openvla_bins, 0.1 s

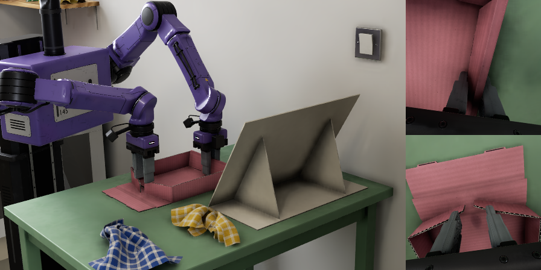R -164 114 1851, 3 96 28, -61 -21 76, 40. L 23 104 1994, 1 96 27, 79 -17 59, 21. Base. Camera 685, -3 -96 -28

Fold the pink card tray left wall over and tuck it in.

128 128 128 128 128 128 110 128 128 128 124 127 133 33 128 128 128
